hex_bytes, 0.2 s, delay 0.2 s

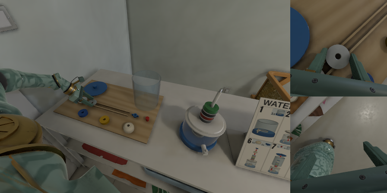R 437 600 -139, 0 100 0, 72 0 -69, 110. L -338 521 527, 54 83 15, 27 0 -96, 52. Base. Head 36 42. Camera 1336, 0 67 74, 100 0 0

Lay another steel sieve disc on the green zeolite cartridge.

800800800800800800000A0A9217918008008009DD800800800800800
